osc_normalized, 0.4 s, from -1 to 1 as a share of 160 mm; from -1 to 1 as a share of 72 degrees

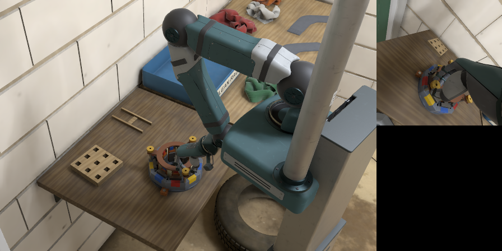R 332 92 108, 0 0 -100, 96 27 0, 16, tips 15 31 124, 25 63 125, 7 61 124. Base. Camera -300 812 1214, 48 -55 -68, -72 -70 5

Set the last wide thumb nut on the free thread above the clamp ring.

[0.000, -0.002, -0.023, 0.000, 0.000, 0.000, 0.97, 0.000, 0.000, 0.000, 0.000, 0.000, 0.000, 0.000, 0.000, 0.000, 0.000, 0.000, 0.000]
